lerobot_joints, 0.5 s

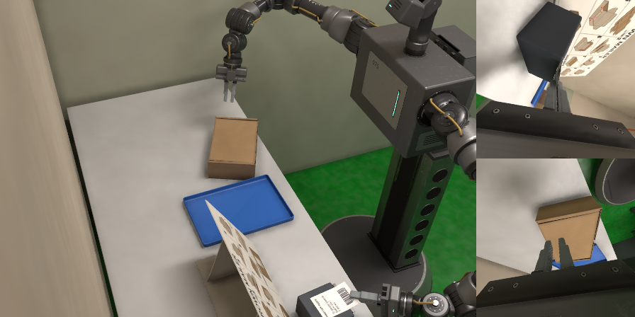R joints 106 66 -109 108 -62 10 68, 511 -389 171, 21 31 -93, -91 41 -7, 14. L joints 50 82 -117 93 51 28 -5, 449 479 84, 78 -61 -17, 23 3 97, 0. Torso joints 712. Base. Camera 1056 1160 1370, -26 -69 -68, -94 34 1
{"right_j1.pos": 105.8, "right_j2.pos": 66.1, "right_j3.pos": -108.6, "right_j4.pos": 108.0, "right_j5.pos": -62.4, "right_j6.pos": 9.9, "right_j7.pos": 67.6, "right_grip.pos": 13, "left_j1.pos": 50.1, "left_j2.pos": 81.9, "left_j3.pos": -116.9, "left_j4.pos": 93.3, "left_j5.pos": 50.6, "left_j6.pos": 28.1, "left_j7.pos": -5.3, "left_grip.pos": 0, "t1.pos": 711.9, "forward.pos": 0.0, "left.pos": 0.0, "turn_left.pos": 0.0}

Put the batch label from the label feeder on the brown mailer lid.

{"right_j1.pos": 105.7, "right_j2.pos": 65.9, "right_j3.pos": -108.6, "right_j4.pos": 107.7, "right_j5.pos": -62.4, "right_j6.pos": 10.0, "right_j7.pos": 67.5, "right_grip.pos": 13, "left_j1.pos": 52.4, "left_j2.pos": 88.2, "left_j3.pos": -115.9, "left_j4.pos": 101.2, "left_j5.pos": 43.9, "left_j6.pos": 28.0, "left_j7.pos": -8.4, "left_grip.pos": 0, "t1.pos": 711.7, "forward.pos": 0.0, "left.pos": 0.0, "turn_left.pos": 0.0}
